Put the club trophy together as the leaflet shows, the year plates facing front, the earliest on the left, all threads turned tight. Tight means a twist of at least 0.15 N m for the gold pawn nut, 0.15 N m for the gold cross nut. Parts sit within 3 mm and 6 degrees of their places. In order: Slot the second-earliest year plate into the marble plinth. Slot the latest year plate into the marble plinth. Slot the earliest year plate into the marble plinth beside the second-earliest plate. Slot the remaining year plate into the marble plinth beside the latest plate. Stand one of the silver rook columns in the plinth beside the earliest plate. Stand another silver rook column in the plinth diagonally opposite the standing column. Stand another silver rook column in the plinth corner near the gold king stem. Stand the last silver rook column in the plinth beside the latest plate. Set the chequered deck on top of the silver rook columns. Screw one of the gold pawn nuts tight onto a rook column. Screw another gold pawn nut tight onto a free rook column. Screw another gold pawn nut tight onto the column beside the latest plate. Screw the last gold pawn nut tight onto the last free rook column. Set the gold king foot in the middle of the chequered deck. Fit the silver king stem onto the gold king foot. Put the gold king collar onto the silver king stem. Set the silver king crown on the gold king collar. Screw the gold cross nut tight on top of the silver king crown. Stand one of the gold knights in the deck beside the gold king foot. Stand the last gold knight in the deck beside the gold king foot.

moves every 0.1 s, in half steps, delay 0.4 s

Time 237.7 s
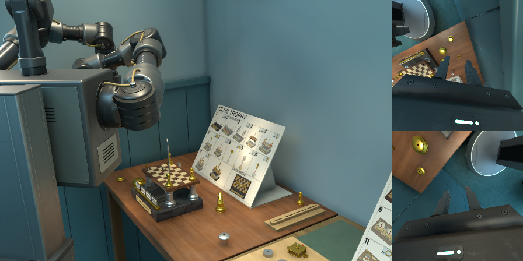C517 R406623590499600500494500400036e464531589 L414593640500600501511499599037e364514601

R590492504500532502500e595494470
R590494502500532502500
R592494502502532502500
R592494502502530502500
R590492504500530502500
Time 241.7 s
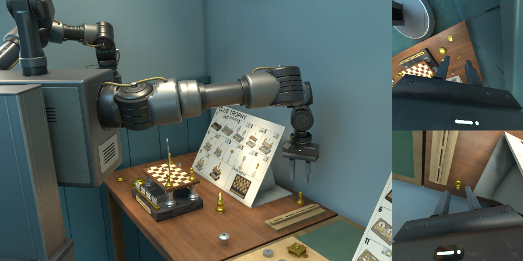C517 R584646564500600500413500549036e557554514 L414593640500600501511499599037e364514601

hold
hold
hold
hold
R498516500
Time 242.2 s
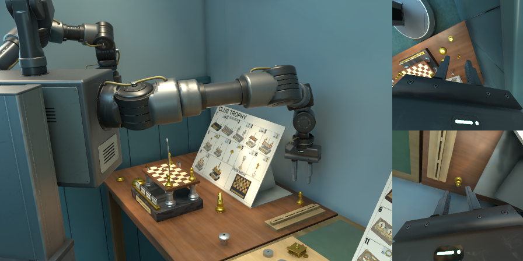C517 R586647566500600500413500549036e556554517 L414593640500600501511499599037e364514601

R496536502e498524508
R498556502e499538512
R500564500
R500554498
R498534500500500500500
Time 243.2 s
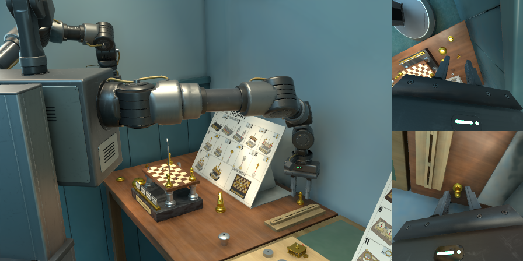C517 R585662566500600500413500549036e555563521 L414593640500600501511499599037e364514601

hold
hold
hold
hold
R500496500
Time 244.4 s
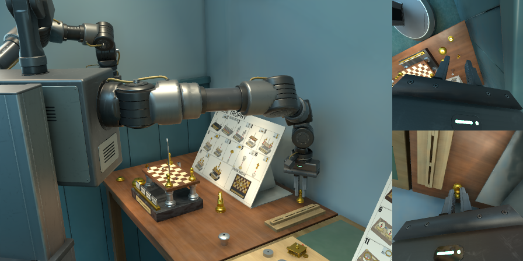C517 R585660566500600500413500549013e556561520 L414593640500600501511499599037e364514601

R415466484502500500500
R412470502504494500500
R413472516502484500500
R413476528500482500500
R413478534500482502500e496480538
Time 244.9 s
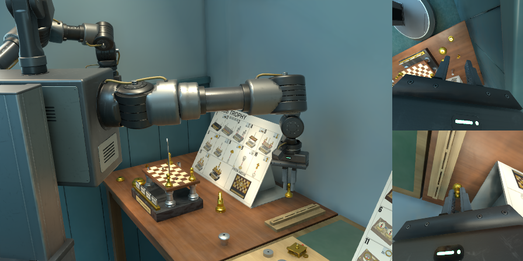C517 R570648555498600495410500543013e558557504 L414593640500600501511499599037e364514601

R414480536500480502500
R416478538502478500500
R416480538502478500500e491472558
R416480538502480502500e485468565
R416478540500480502500e481470571
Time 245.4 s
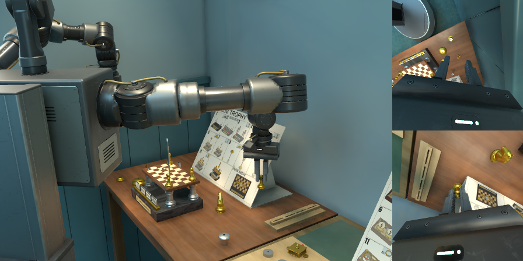C517 R548642559499600496405500533013e558555505 L414593640500600501511499599037e364514601

R416480540500480500500e475474577
R416480540500478500500e468460582
R418480538498478502500e462460582
R418480538496480502500e456468584
R418482538494480500500e450474586
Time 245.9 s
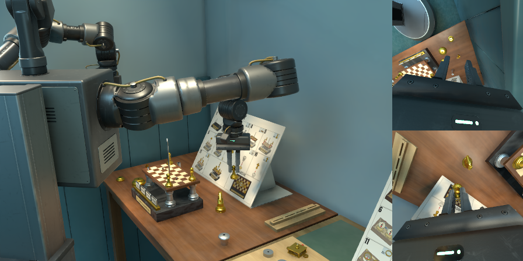C517 R526636569500600497401500514013e555548521 L414593640500600501511499599037e365514601

R418482538494480500500e446476583
R416480538496480500500e441478579
R416482536496480500500e437478575
R416484536494478500500e423464576
R415490532494478500500e419464570
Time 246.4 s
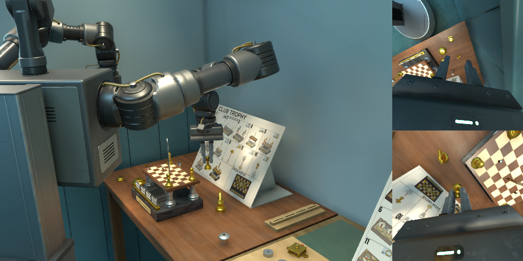C517 R504631579501600495400500495013e544539544 L414593640500600501511499599037e364514601

R411494528498478500500
R411502522502476502500
R409506518508474504500
R409512514512474505500
R412516508512476505500e442506539
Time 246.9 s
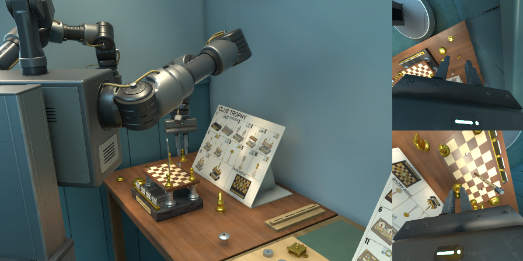C517 R482627589502599490403500476013e526532564 L414593640500600501511499599037e365514601

R430514503508480504500
R450510502506486504500
R474506501
hold
hold
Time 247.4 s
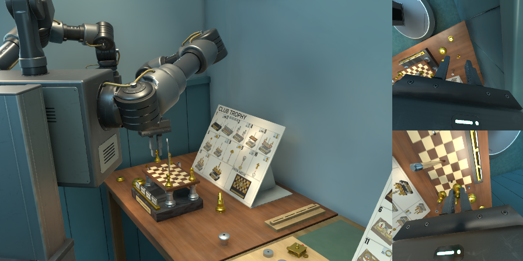C517 R458629593501600497411500455013e509532577 L414593640500600501511499599037e365514601

hold
hold
hold
R500500500500498500500
hold
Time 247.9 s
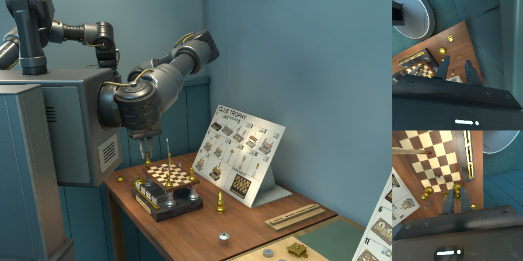C517 R452631594500600500414500449013e504533580 L414593640500600501511499599037e364514601

R500500500500500500500
hold
hold
R500502498
R500506498
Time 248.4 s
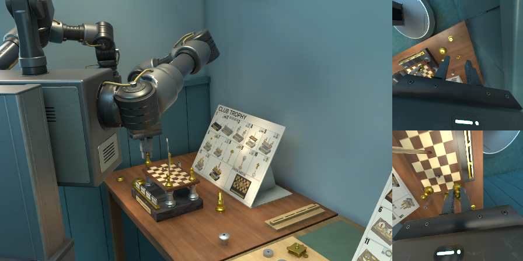C517 R452631594500600500414500449013e504533580 L414593640500600501511499599037e364514601

R500510498
R498510500
R498512500
R500512500
R500512500
R500510500
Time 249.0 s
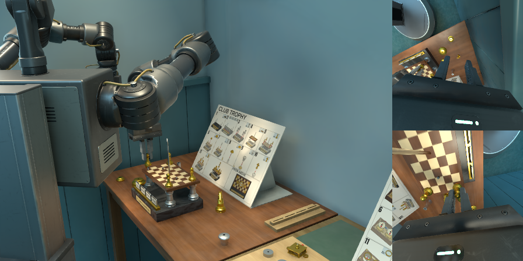C517 R452632594500600500414500449013e504534580 L414593640500600501511499599037e364514601

R500508500
hold
R500500500
hold
hold
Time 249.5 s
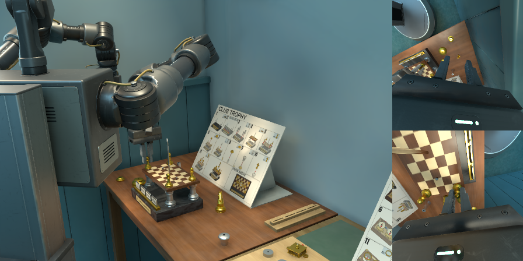C517 R452635594500600500414500449013e504537581 L414593640500600501511499599037e364514601

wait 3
R500500498500472500511
R500500498500442500500
R500500498500416500500
R500500500500398500500e492488500
R500498500500388500500
R500498500500388500500
R500500500500388500500
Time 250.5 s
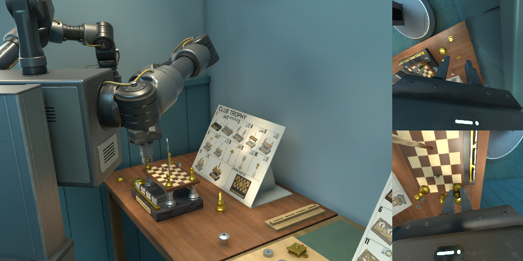C517 R452635594500600500426500433015e504537581 L414593640500600501511499599037e364514601

R500500500500386500500e490488500
R500500500500388500500
R500500500502386500500
R498500500500386502500e494488498
R500500500500386500500
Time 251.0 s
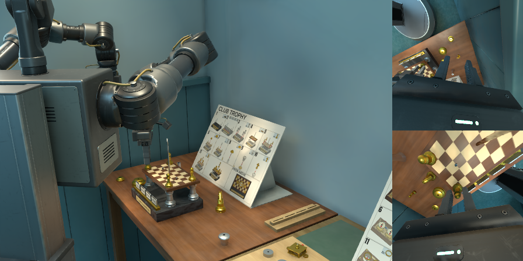C517 R452635594500600499515499401024e503535581 L414593640500600501511499599037e364514601

R500498500500386500500
R500498500500386500500
R500500500500388500500e492488500
R500500500500386500500
R500500500500386500500
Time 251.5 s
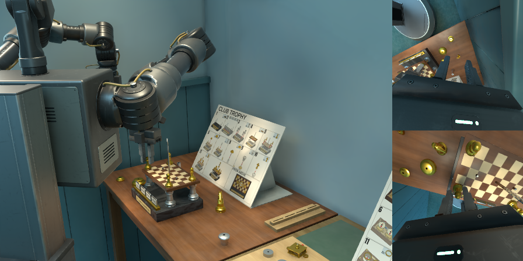C517 R452636594500600500592500461024e501532581 L414593640500600501511499599037e364514601

R500500500500388500500e494488498
R500500500500386502500
R500498500500388500500
R500500498500388500500e490486498
R500500498500386500500e498498500
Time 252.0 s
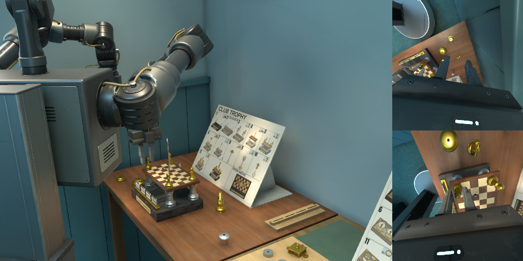C517 R452635594500600500574500567024e499528581 L414593640500600501511499599037e364514601

R500500500500386500500e510508500
R500500500500390500476
R500500500500410500500
R500498500500438500500
R500500500500484500500
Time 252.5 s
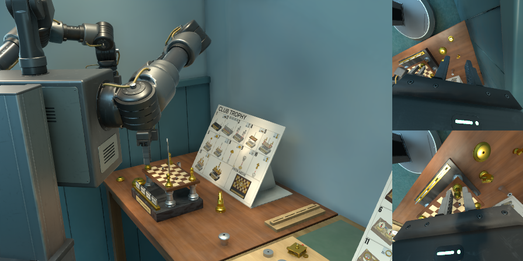C517 R452635594500600500491500600024e498527580 L414593640500600501511499599037e364514601

R500500500500532500500
R500500500500572500500
R500500500500594500500e504506502
R500500500500604500500
R498500500500608500500
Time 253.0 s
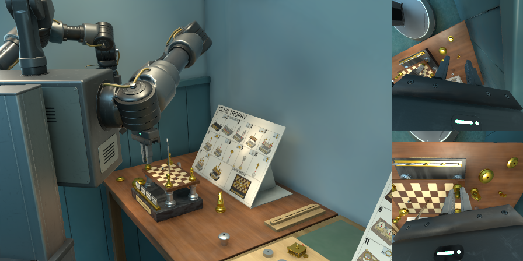C517 R452635594500600500435500576013e498528580 L414593640500600501511499599037e364514601

R498500500500606500500
R498500500500606500500e506506500
R498500500500606500500
R498500500500608500500
R500500500500608500500e506508500
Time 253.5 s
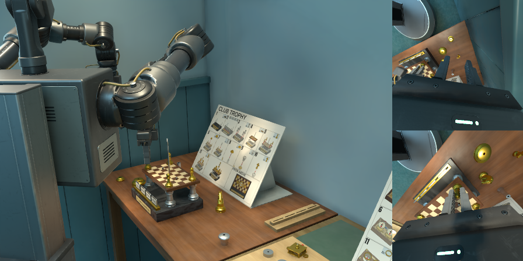C517 R452635594500600500507500600013e500530581 L414593640500600501511499599037e364514601

R500500500500606500500
R500500500500608500500
R500500500500608500500
R500500500500606500500e502510502
R500500500500604500500
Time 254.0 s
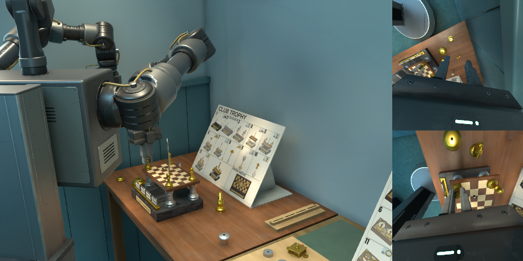C517 R452635594500600500586500551013e501532581 L414593640500600501511499599037e364514601

R500500500500606500500
R500500500500606500500e500508500
R500500500500608500500
R500500500500608500500
R500500500500606500500
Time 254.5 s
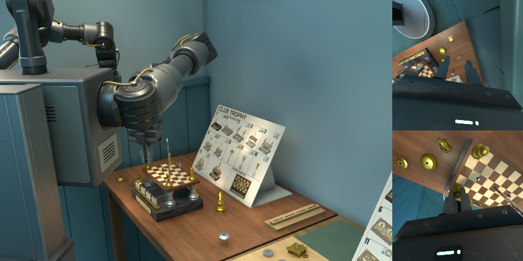C517 R452636594500600500591500457013e503535581 L414593640500600501511499599037e364514601

R500500500500608500500e502506500
R500500500500606500500
R500500500500606498500
R500500500500606500500
R500500500500606500500e504504500
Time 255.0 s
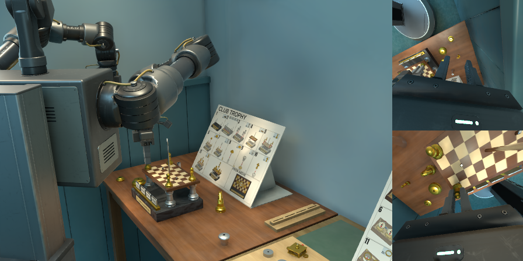C517 R452636594500600500516500401013e504538581 L414593640500600501511499599037e364514601

R500500500500606500500
R500500500500600500500
R500500500500564500500
R500500500500524500500
hold
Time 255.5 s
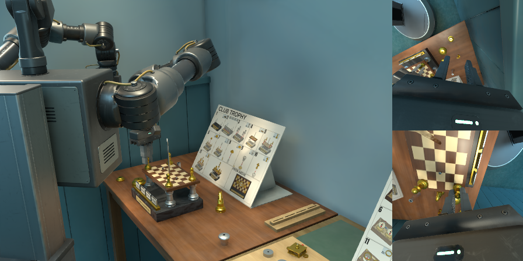C517 R452636594500600500428500430013e505540581 L414593640500600501511499599037e364514601

hold
R500500500500474500511
R500500500500444500500
R500500500500418500500e494488500
R500500500500400500500
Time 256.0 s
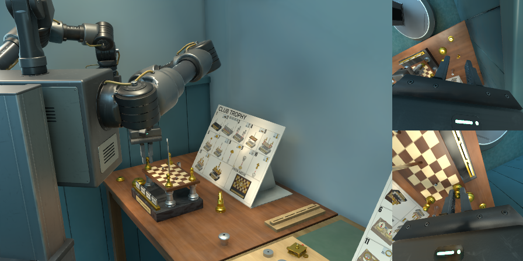C517 R452636594500600500404500472013e505541581 L414593640500600501511499599037e364514601

R498500500500392500500
R498500500500390500500
R500500500500388500500e492488500
R502500500500388500500
R500498498500390500500
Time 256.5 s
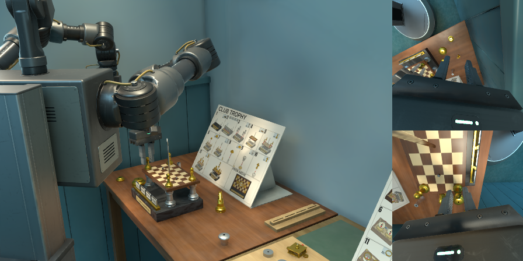C517 R452636594500600500433500426024e505540581 L414593640500600501511499599037e364514601

R500500498500392500500e494488500
R500500500500390500500
R500500500500390500500
R500500500500388500500
R500500500500390500500e494486498
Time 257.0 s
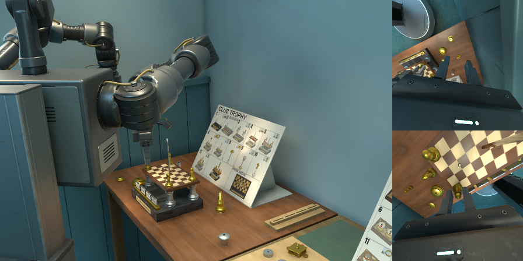C517 R452636594500600500526500403024e504538581 L414593640500600501511499599037e364514601

R500498500500392500500
R498498498500392500500
R498500500500390502500
R500500500500388502500e496488498
R502500500500390500500
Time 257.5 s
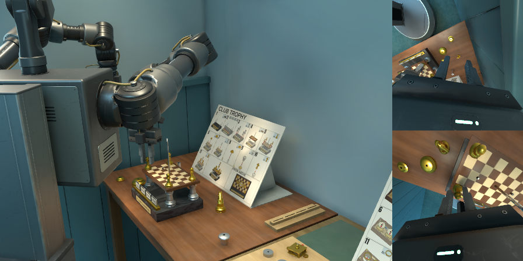C517 R452636594500600500595500470024e502535581 L414593640500600501511499599037e364514601

R500500500500390500500
R498500500500390500500
R500498500500390500500e492486498
R500498500500390500500
R500500500500390500500
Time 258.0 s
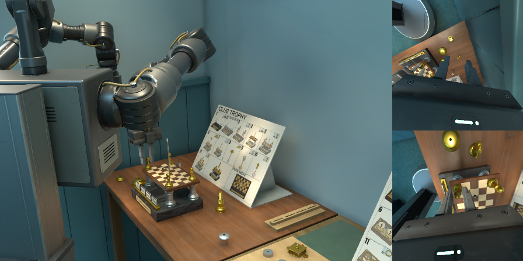C517 R452636594500600500577500563024e501532581 L414593640500600501511499599037e364514601

R500500500500388500500e492488500
R500500500500396500476
R500500500500414500500
R500500498500440500500
R500500500500488500500
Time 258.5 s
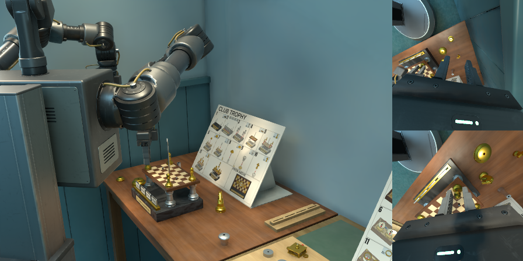C517 R452636594500600500488500599024e499529581 L414593640500600501511499599037e364514601

R500500500500532500500
R500500500500570500500e504504500
R500500500500594500500
R500500500500606500500
R500500500500608500500e508508500
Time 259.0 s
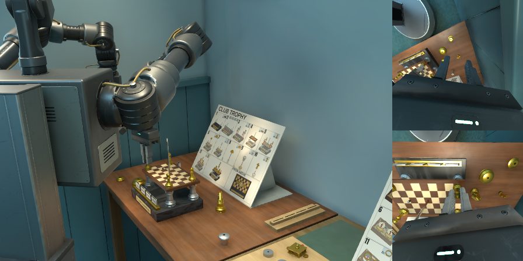C517 R452636594500600500433500574013e498528581 L414593640500600501511499599037e364514601

R500500500500606500500
R500500500500606500500
R500500500500606500500
R500500500500608500500e504506500
R500500500500606500500
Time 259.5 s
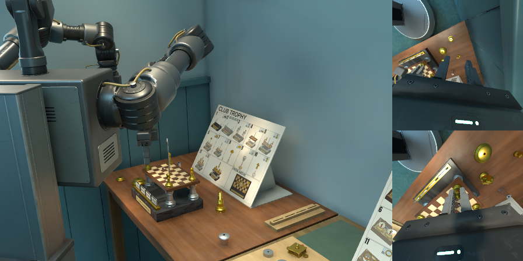C517 R452636594500600500507500600013e499530581 L414593640500600501511499599037e364514601

R500500500500608500500
R500500500500606500500
R500500500500608500500e500510502
R500500500500606498500
R500500500500608498500
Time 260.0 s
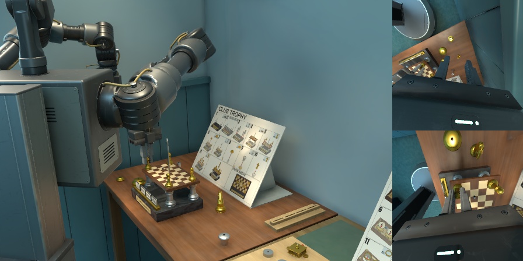C517 R452636594500600500586500550013e501532581 L414593640500600501511499599037e364514601

R500500500500606500500e504508500
R500500500500604500500
R500500500500608500500
R500500500500608500500
R500500500500606500500e502506500
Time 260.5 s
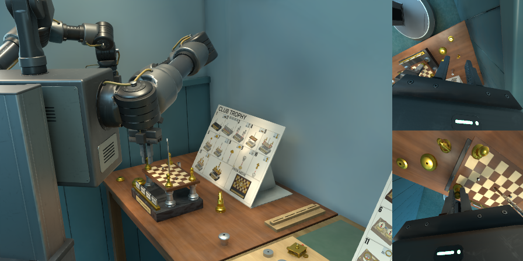C517 R452636594500600500590500457013e503535581 L414593640500600501511499599037e364514601

R498500500500608500500
R498500500500606500500
R500500500500606500500
R500500500500606500500e502506500
R500500500500606500500
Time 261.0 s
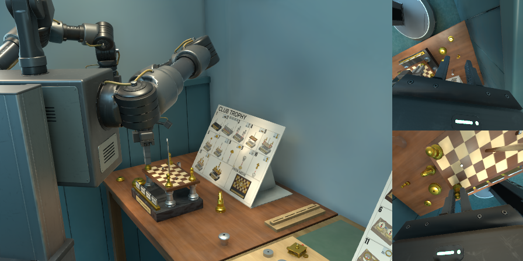C517 R452636594500600500516500401013e504538581 L414593640500600501511499599037e364514601

R498500500500608500500
R500500500500600500500
R500500500500562500500
R500500500500524500500
hold
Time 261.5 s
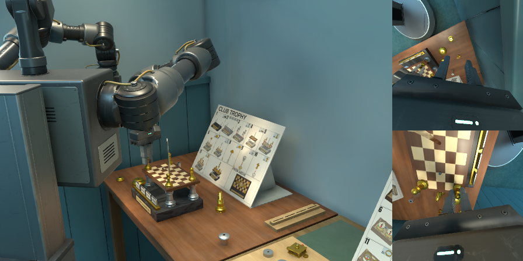C517 R452636594500600500428500431013e505540581 L414593640500600501511499599037e364514601

hold
R500500500500474500511e494490500
R500500500500444500500
R500500500500416500500
R498500500500400500500
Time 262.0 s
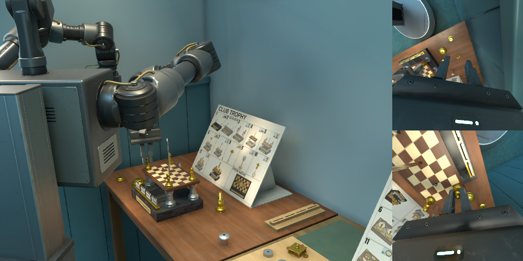C517 R452636594500600500404500472013e506542581 L414593640500600501511499599037e364514601

R498500500500394500500e496486500
R500500500500390500500
R500498500500390500500
R500500500500390500500
R500500500500390500500e494488500
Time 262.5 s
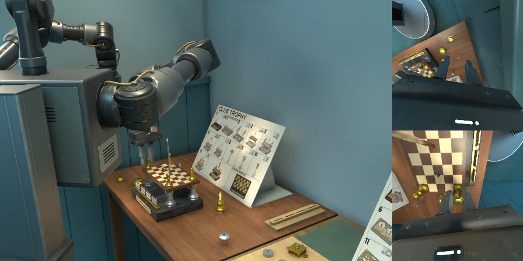C517 R452636594500600500440500420024e505540581 L414593640500600501511499599037e364514601

R500500500500390500500
R500498498500390500500
R500498498500390500500e498486498
R500500500500390500500
R500500500500390500500
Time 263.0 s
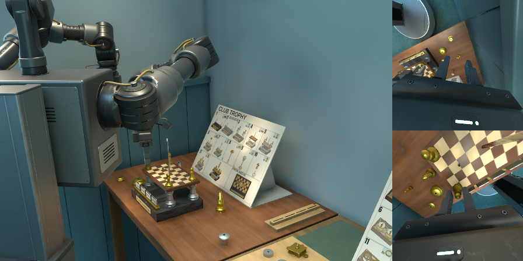C517 R452636594500600500525500403024e504538581 L414593640500600501511499599037e364514601

R500500500500390500500e494488500
R500498500500390500500
R500498500500390500500
R500500500500390502500
R500500500500390502500e494488498
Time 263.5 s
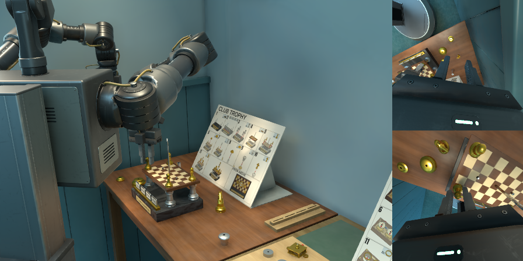C517 R452636594500600500595500469024e502535581 L414593640500600501511499599037e364514601

R500500500500390500500
R500498500500390500500
R500498500500390500500
R500500500500392500500e494486498
R500500498500390500500
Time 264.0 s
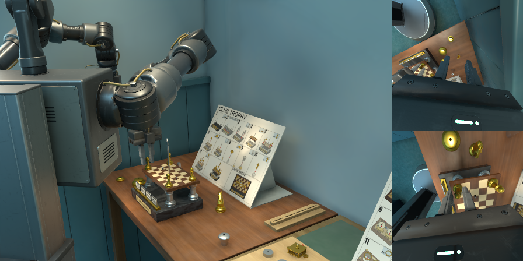C517 R452636594500600500577500563024e501532581 L414593640500600501511499599037e364514601

R500500500500388500500
R498498500500394500476
R500500500500414500500e494492500
R500500500500440500500
R500500500500486500500
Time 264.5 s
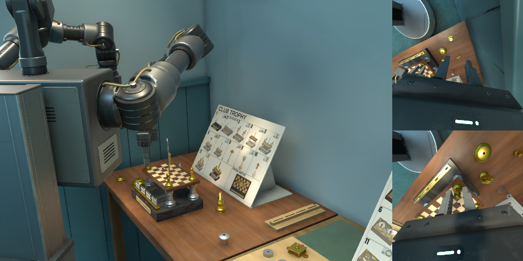C517 R452636594500600500489500599024e499529581 L414593640500600501511499599037e364514601

R500500500500532500500
R500500500500572500500e504504500
R500500500500594500500
R500500500500606500500
R500500500500608500500e506510500
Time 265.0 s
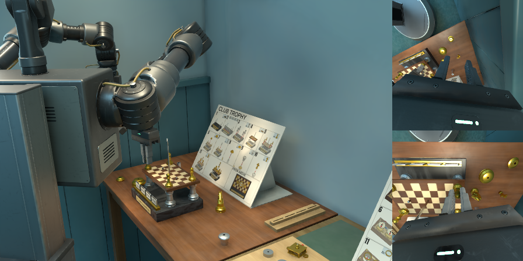C517 R452636594500600500433500574013e498528581 L414593640500600501511499599037e364514601

R500500500500606500500
R500500500500608500500
R500500500500606500500
R500500500500606500500e502508502
R500500500500606500500
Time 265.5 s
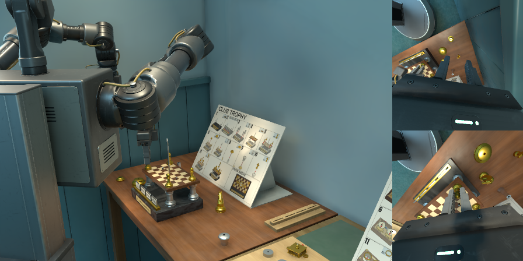C517 R452636594500600500507500600013e500530581 L414593640500600501511499599037e364514601

R500500500500608500500
R500500500500606500500e504508500
R500500500500606500500
R500500500500608500500
R500500500500606500500
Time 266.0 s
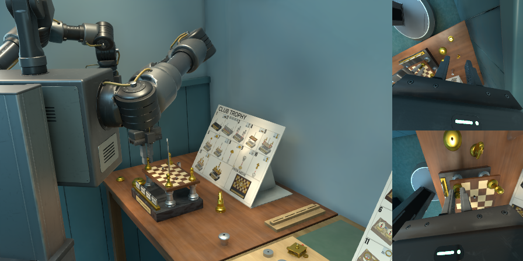C517 R452636594500600500586500550013e501533581 L414593640500600501511499599037e364514601

R500500500500606500500e502506500
R500500500500606498500
R500500500500608498500
R500500500500608500500
R500500500500608500500e506506500
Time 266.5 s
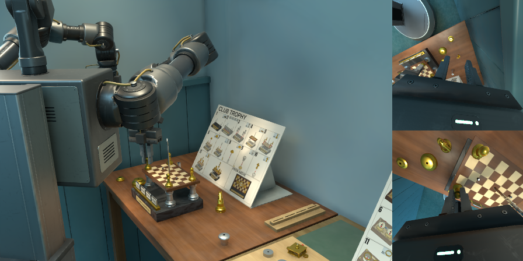C517 R452636594500600500590500457013e503536581 L414593640500600501511499599037e364514601

R500500500500606500500
R500500500500608500500
R500500500500608500500
R500500500500608500500e504504500
R500500500500606500500
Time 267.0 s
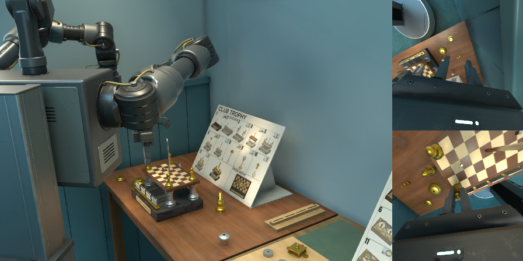C517 R452636594500600500516500401013e504538581 L414593640500600501511499599037e364514601

R500500500500604500500
R500500500500598500500
R500500500500564500500
R500500500500524500500
hold
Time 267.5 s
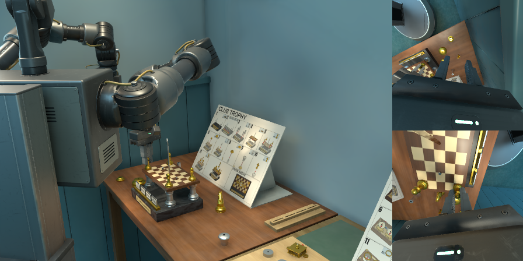C517 R452636594500600500427500431013e505540581 L414593640500600501511499599037e364514601

hold
R500500500500474500511
R500500500500444500500e496490500
R500500500500416500500
R500500500500400500500
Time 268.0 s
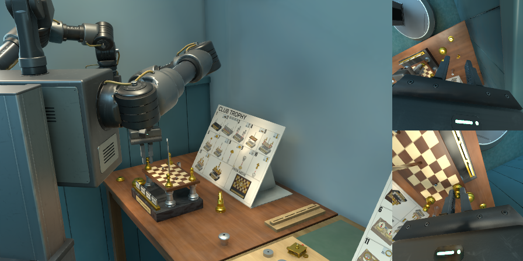C517 R452636594500600500404500472013e506542581 L414593640500600501511499599037e364514601

R498500498500392500500e494490500
R498500500500392500500
R500500500500392500500
R500500500500390500500e494490500
R500500500500390500500
